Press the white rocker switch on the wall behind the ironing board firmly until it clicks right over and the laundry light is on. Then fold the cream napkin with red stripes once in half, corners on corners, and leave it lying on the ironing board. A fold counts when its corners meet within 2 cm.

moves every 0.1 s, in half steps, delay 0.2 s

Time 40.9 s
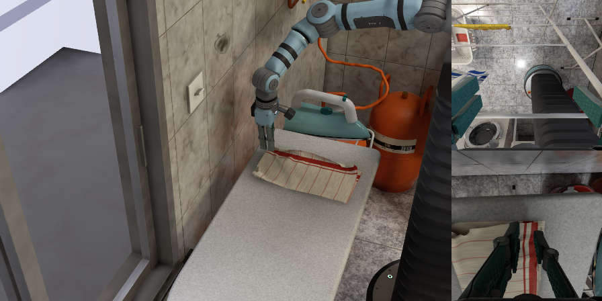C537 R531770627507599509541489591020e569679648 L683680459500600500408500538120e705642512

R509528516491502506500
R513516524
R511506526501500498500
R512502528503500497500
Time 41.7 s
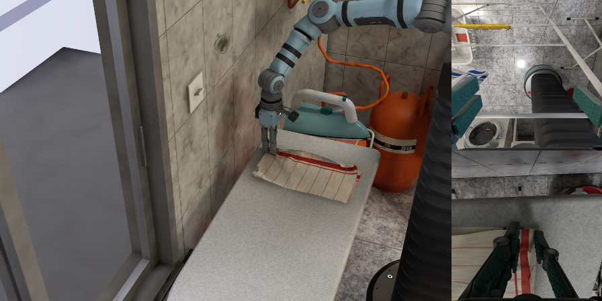C537 R533777632503600501542498591020e570678651 L683680459500600500408500538120e705642512

hold
hold
R502500499
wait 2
R500488500507502494500
R501474498513502486512
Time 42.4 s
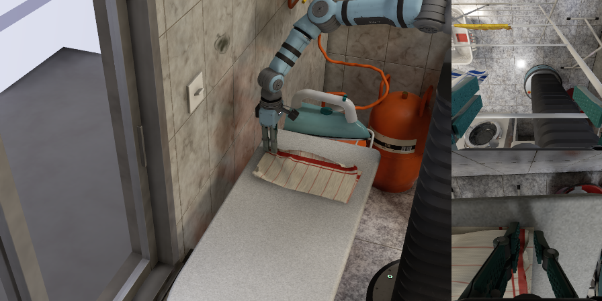C537 R533777633504600501542497591020e570677651 L683680459500600500408500538120e705642512

R511464489516502481500
R528460482517500477500
R551466474515498473500
R565476466511496472500
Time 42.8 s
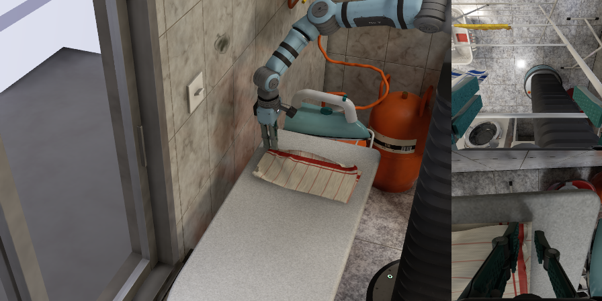C537 R534773633511599507542489590022e569678649 L683680459500600500408500538120e705642512

R560486469509496479500
R544492478509496487500
R526496489
hold
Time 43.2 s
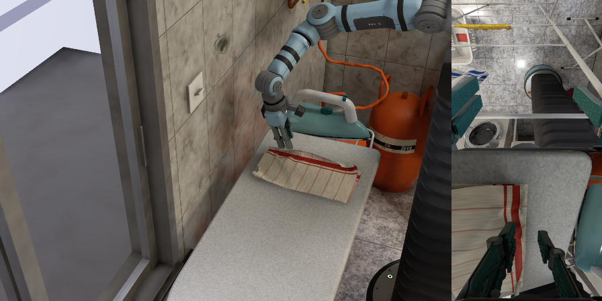C537 R544767627527595517537473589032e569681648 L683680459500600500408500538120e705642512

R502498499499500498500
hold
hold
R522500482505490505488
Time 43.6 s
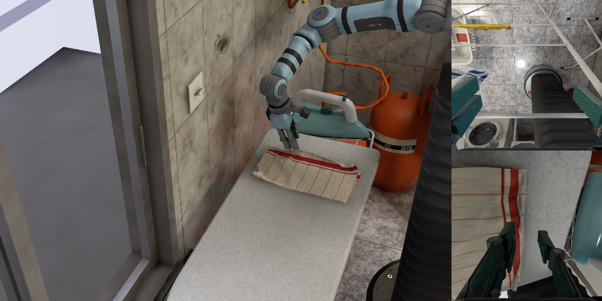C537 R549766625531593521535469588032e570682647 L683680459500600500408500538120e705642512

R544500463509480510500
R559496449505476511500
R571496439496476509500
R577496434490478509500
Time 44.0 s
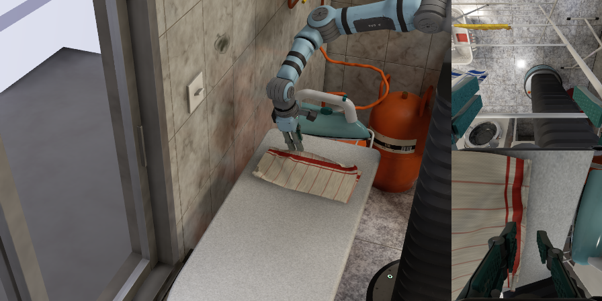C537 R551766622527593525531467589029e570683648 L683680459500600500408500538120e705642512

R579498433484478509500
R576500436479482508500
R573506441477486506500
R564514447474492505500
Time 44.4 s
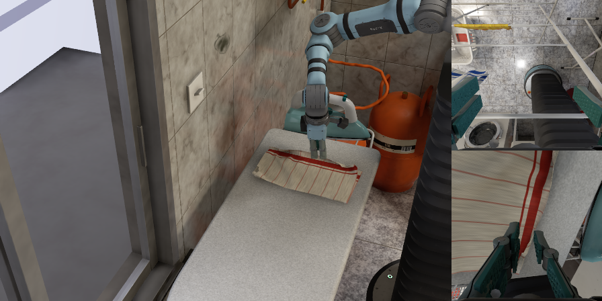C537 R566765609514596526517472594020e573689649 L683680459500600500408500538120e705642512

R558522453474496505500
R546532465478502504500
R535536478483504505500
R526534495489506505500
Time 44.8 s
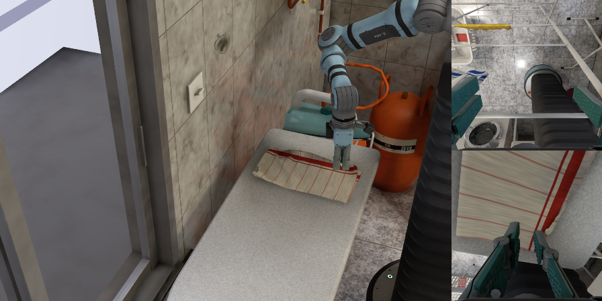C537 R582768596505599509509491599020e581701651 L683680459500600500408500538120e705642512

R519530507493504506500
R515522517497502505500
R516512522
R517504526502500501500
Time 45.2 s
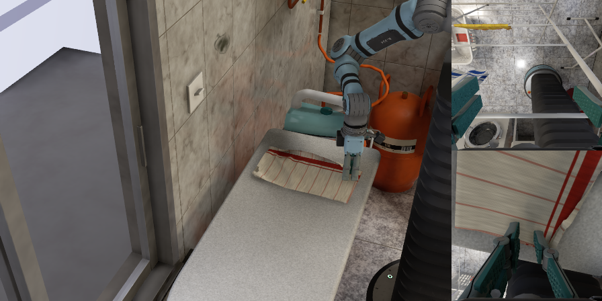C537 R588775594502600500513499599020e591709654 L683680459500600500408500538120e705642512

R518502528
R519500530
R516500529
R515502523
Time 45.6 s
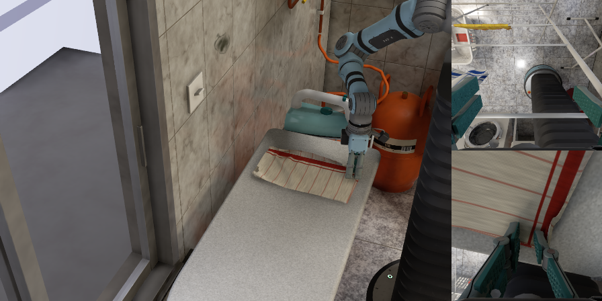C537 R592777600500600500513500599020e594708659 L683680459500600500408500538120e705642512

R513500519499500498500
hold
R501500504
hold
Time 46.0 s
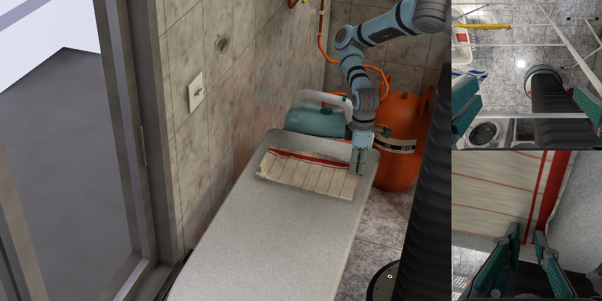C537 R595777605500600500513500599020e593703663 L683680459500600500408500538120e705642512

hold
R500500500502502499500
R500500500504514499500
R499500498506526500500
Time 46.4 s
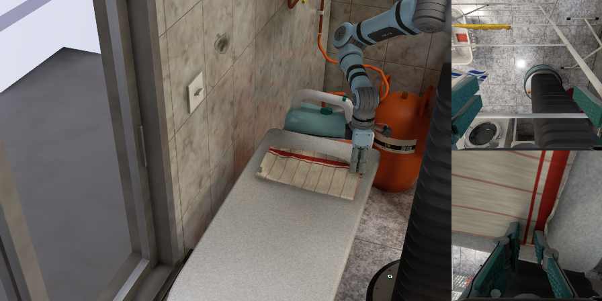C537 R595777606500600500513500599020e593703663 L683680459500600500408500538120e705642512

R498500499506530500500
R498500499506530498500
R499504498504520499500
R500506500
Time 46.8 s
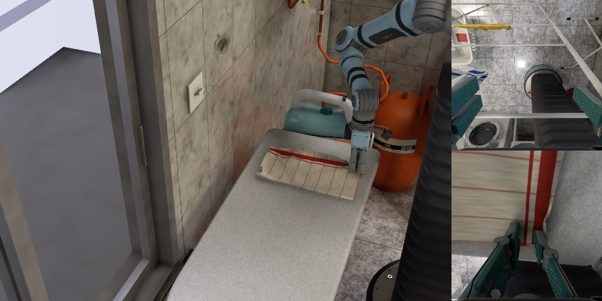C537 R595777605501600503526497597020e594705662 L683680459500600500408500538120e705642512

R500506500
R501504502500498500504
R502504506
R502504508500500500510
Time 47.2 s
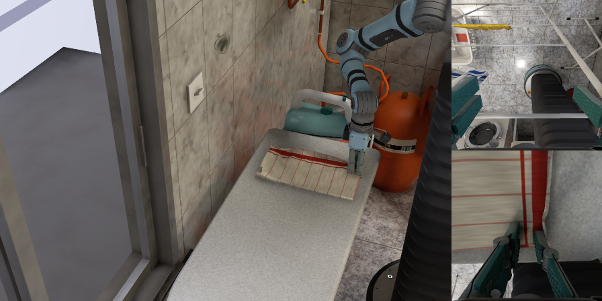C537 R595778605502600505537494593020e595707661 L683680459500600500408500538120e705642512

R502502508
R502502508500500500510
R503502510
R502504508500500500505
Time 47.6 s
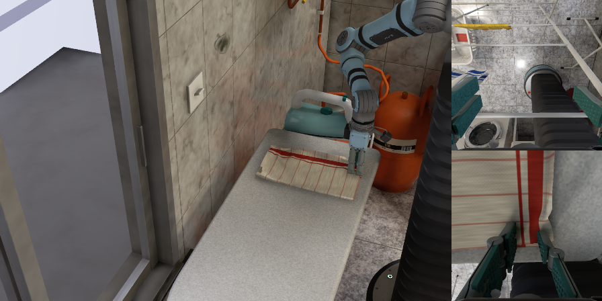C537 R595778606501600505537495593032e595706662 L683680459500600500408500538120e705642512

hold
R501502504
hold
hold
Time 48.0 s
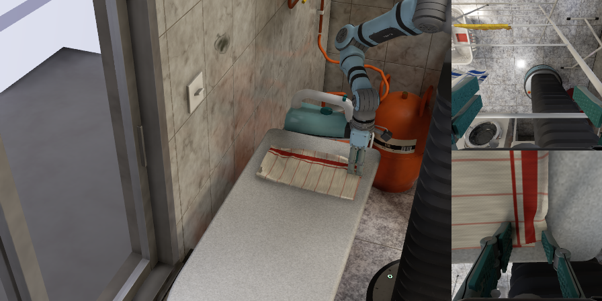C537 R596778608501600505537495593043e594704663 L683680459500600500408500538120e705642512

R499502502501498498500
hold
hold
hold
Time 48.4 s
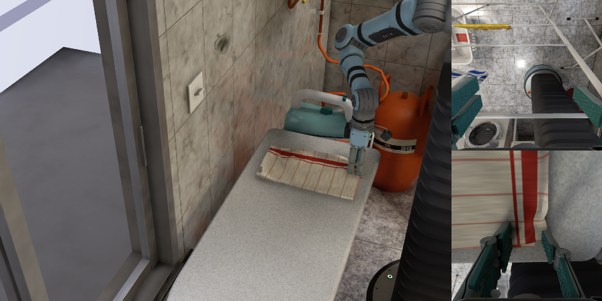C537 R596778608502600505537495593043e594704663 L683680459500600500408500538120e705642512

R505500503498484501497
R510498506494468502490
R512498505494464500500
R510498506496464499492
R510498506496462499500
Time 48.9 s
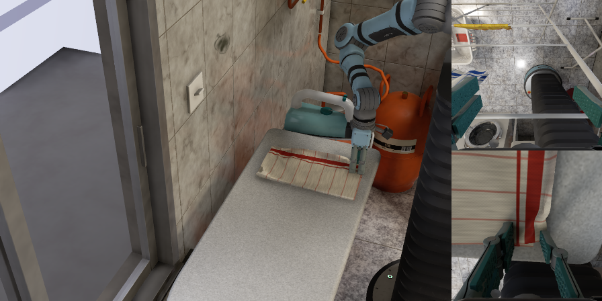C537 R596778608501600504529496596038e594703664 L683680459500600500408500538120e705642512

R510500506498464501500
R505500505500478500500
R502500501
hold
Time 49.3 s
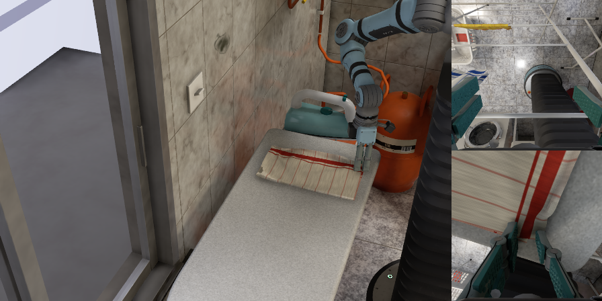C537 R599778610501600500498500600026e595701666 L683680459500600500408500538120e705642512

hold
hold
R500504500498500501500
R501506502496500501500
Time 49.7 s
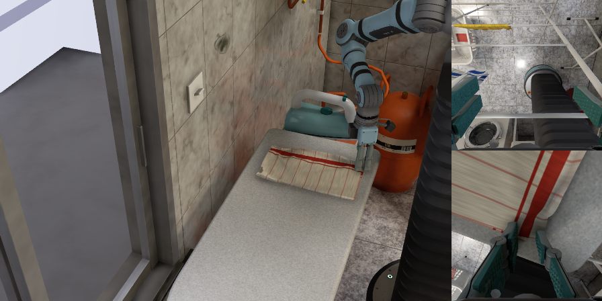C537 R599778610501600500495500600026e595701666 L683680459500600500408500538120e705642512

R501506502
hold
R500506500
R500504500500502500495
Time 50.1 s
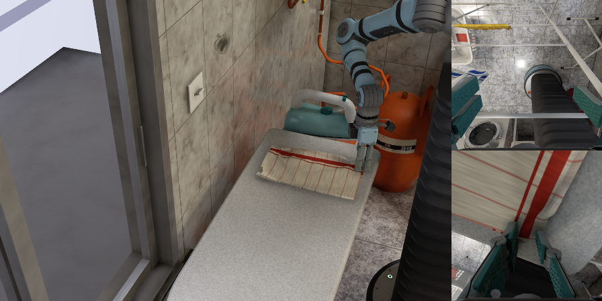C537 R599778610500600499495501600026e595701667 L683680459500600500408500538120e705642512

R499504498
R499504496498500501493
R500502494
R500502494500500500495
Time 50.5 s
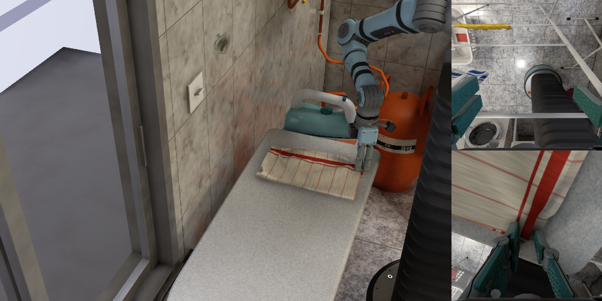C537 R599779610500600499496501600019e596701667 L683680459500600500408500538120e705642512

R500504492
R500502494500500500497
R500504492
R500502494498500499497
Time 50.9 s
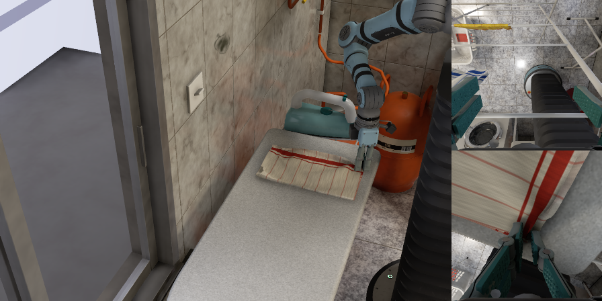C537 R599779608500600499496501600009e597703666 L683680459500600500408500538120e705642512

hold
R499502498500500500506
hold
hold
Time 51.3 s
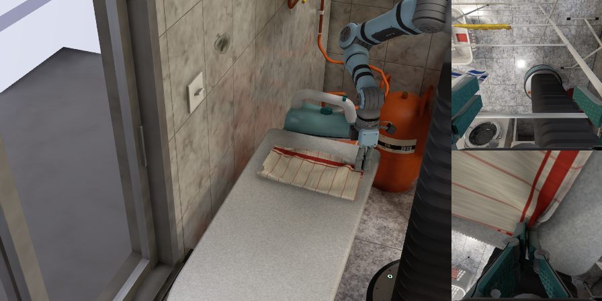C537 R599779607500600498496502600002e598704666 L683680459500600500408500538120e705642512

hold
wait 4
R500496500502502499500
R500488500506504498509
R499474498508504498500
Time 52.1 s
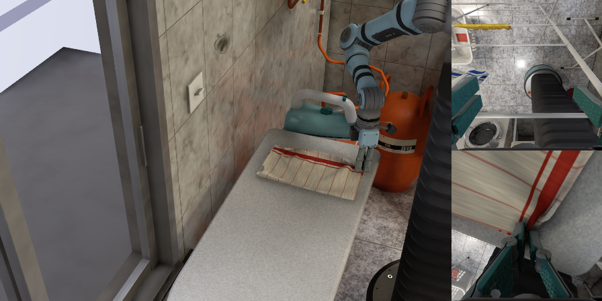C537 R599779607500600499496501600006e598705666 L683680459500600500408500538120e705642512

R498462494510504499540
R496452486510506499540
R493446475508510500540
R490440461504516499540
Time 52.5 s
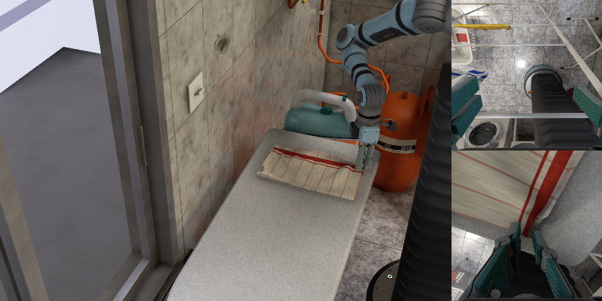C537 R599774607500600504499496600024e594704663 L683680459500600500408500538120e705642512

R486438450500518500540
R486440448500520500540
R489446453499524498525
R493460465501526498500
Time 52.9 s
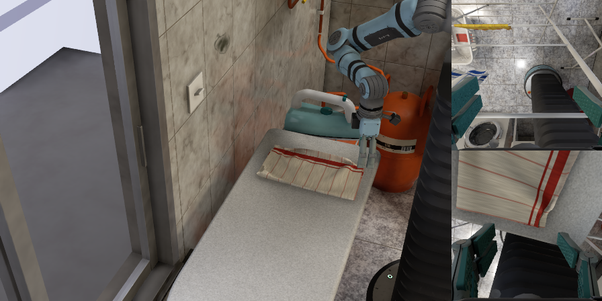C537 R598763600501600507508493599086e586704654 L683680459500600500408500538120e705642512

R494474477503526497500
R497486488501518498500
hold
R500500500500500500500
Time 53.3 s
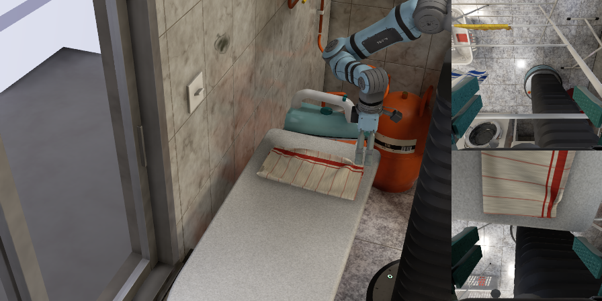C537 R595752591504600507527492596120e583707645 L683680459500600500408500538120e705642512

hold
hold
R482504509507494494460
R460508521513492488460
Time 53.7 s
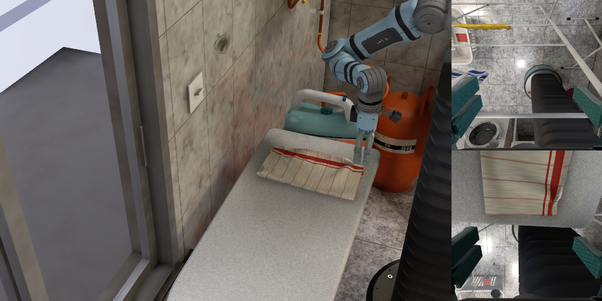C537 R595751591504600507530492595120e582707644 L683680459500600500408500538120e705642512

R433512537518496491460
R413514546519502495460
R406516552519506495460
R406516552517508495460
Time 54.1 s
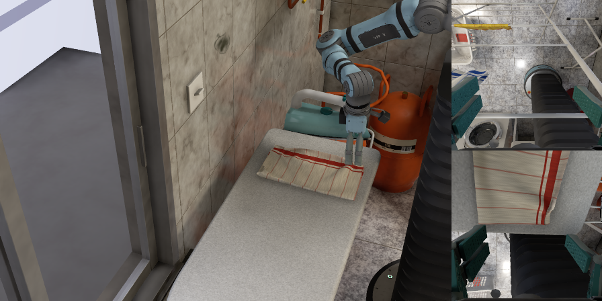C537 R587753595510598517526481595096e576698645 L683680459500600500408500538120e705642512

R407514554512510499460
R406516557508510498465
R411518553502510499500
R415524554496510501500
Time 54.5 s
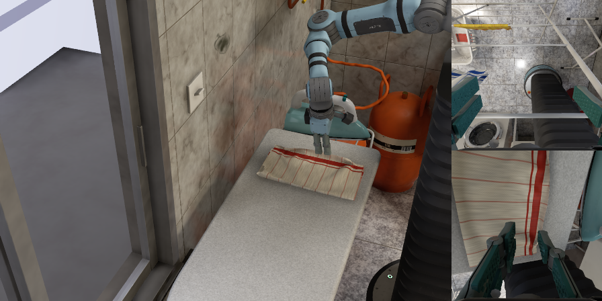C537 R566757606516595528530468590022e569683646 L683680459500600500408500538120e705642512

R420530555493510504500
R427532553489508507500
R432534556487506512500
R439536550486504516500
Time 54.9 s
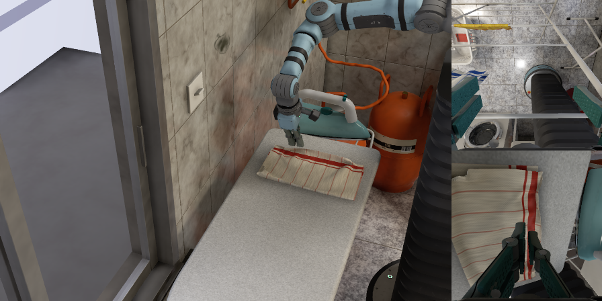C537 R550761616521595525536469588004e568678646 L683680459500600500408500538120e705642512

R457540539484502519500
R473544530482500517500
R489536520483500515500
R497526511487500512500
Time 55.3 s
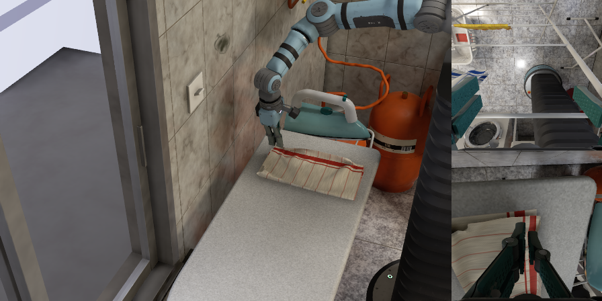C537 R536768627515598514542481589004e569678648 L683680459500600500408500538120e705642512

R502516506
hold
hold
hold
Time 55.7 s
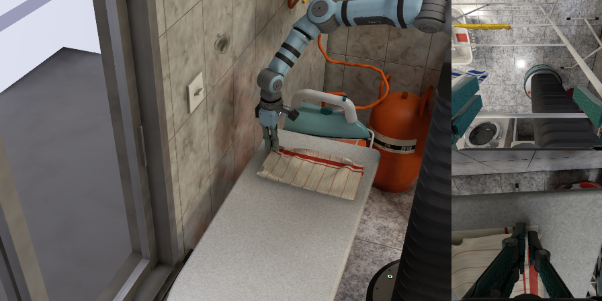C537 R534775631506600503543495590004e570677650 L683680459500600500408500538120e705642512

R500502500
R501508502
R501514502501500502500
R502514499
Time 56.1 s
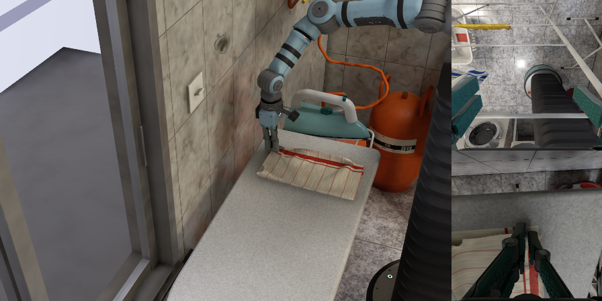C537 R534776631506600503543495590004e570678650 L683680459500600500408500538120e705642512

R502512499
R500508500
R501506502500500500505
R504504507
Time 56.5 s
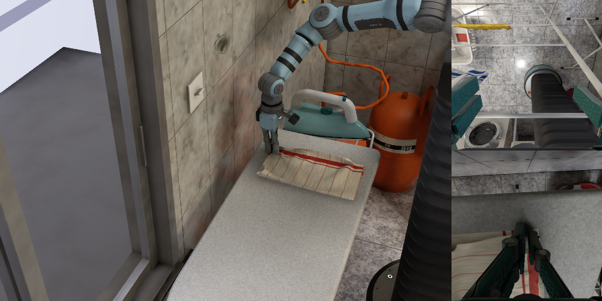C537 R534779631505600503543495590004e572683652 L683680459500600500408500538120e705642512

R505504509500500500513
R505504511
R505506509496500501506
R502506506492500502500
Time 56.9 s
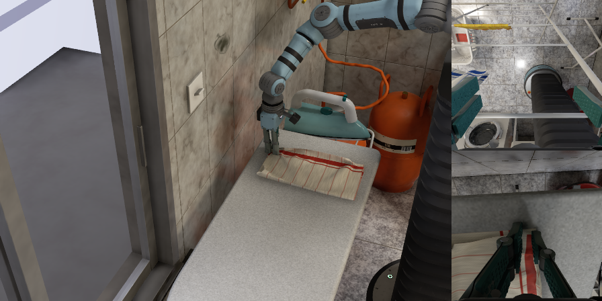C537 R535778632504600503543495590016e572682652 L684680459500600500408500538120e705642512

R501504504492500502500
hold
R501502504500500500505
R502502506
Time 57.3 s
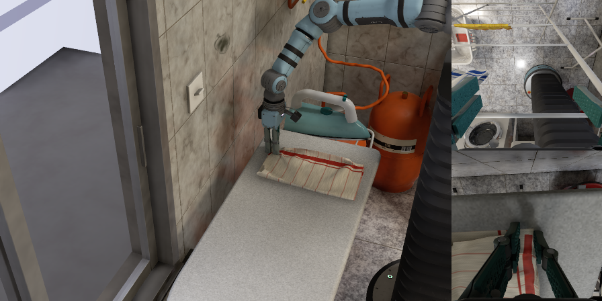C537 R535778633502600498543500590019e571678652 L684680459500600500408500538120e705642512

R502504506500500500505
R503504505
R503504505
R502502506
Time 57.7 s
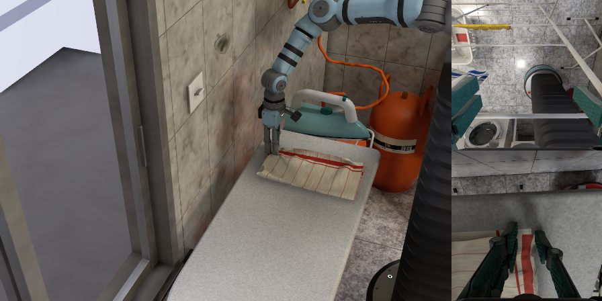C537 R535778634502600498543501590027e570677652 L683680459500600500408500538120e705642512

R501502504
hold
hold
hold
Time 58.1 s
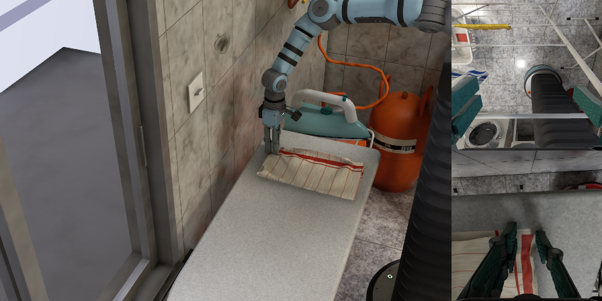C537 R535778634502600498543501590028e570676652 L683680459500600500408500538120e705642512

hold
hold
R501504502501500498495
hold
R500502500500500500492
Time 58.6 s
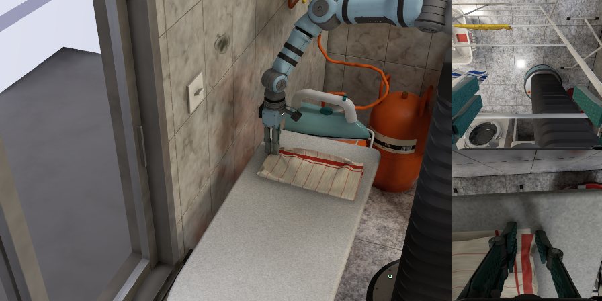C537 R535778634502600498543501590028e570676652 L683680459500600500408500538120e705642512

R499502498
R499502496500500500495
R498504494
R498502494500500500496
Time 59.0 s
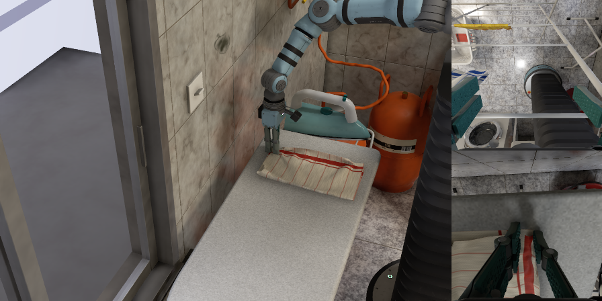C537 R535779634503600498543500590016e571677652 L683680459500600500408500538120e705642512

R498502494
R497502495500500500497
R497504497500500500495
R499502498500500500505
